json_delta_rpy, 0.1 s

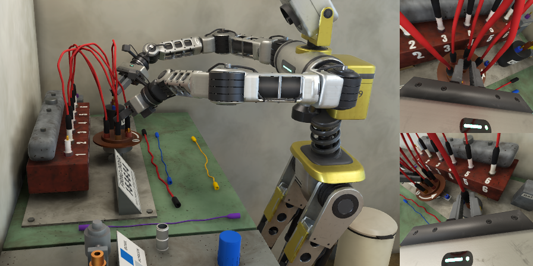R 622 -312 169, 61 59 -53, 69 -72 0, 15. L 604 -79 147, 70 -33 -63, -44 -90 -2, 15. Base. Camera 571 1270 608, -15 -92 -35, -99 14 4

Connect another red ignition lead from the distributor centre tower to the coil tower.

{"right": {"position": {"x": -0.5, "y": 0.2, "z": -8.3}, "grip": 0.00}, "left": {"position": {"x": -0.4, "y": -0.5, "z": -7.6}, "grip": 0.00}}
